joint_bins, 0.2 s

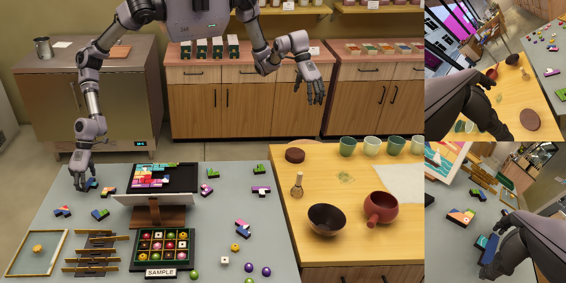R joints -38 42 86 -4 -23 71, 247 -575 29, 0 0 -100, 84 -55 0, 81, tips 15 -2 125, 25 94 126, 5 94 126, -11 40 66, -27 38 59. L joints -1 22 137 17 -97 16, 419 321 311, 0 0 -100, -100 0 0, 96, tips 15 12 123, 26 -105 124, 5 -106 125, -16 -106 122, -40 -102 103. Torso joints 607. Base. Camera 1419 -512 953, -76 32 -57, 40 92 -1

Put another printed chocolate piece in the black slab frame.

132 124 123 129 130 123 214 128 128 128 128 128 128 128 128 128 128 128 128 128 128 128 128 128 128 128 128 128 255 128 128 128 128 128 128 128 128 128 128 128 128 128 128 128 128 128 128 128
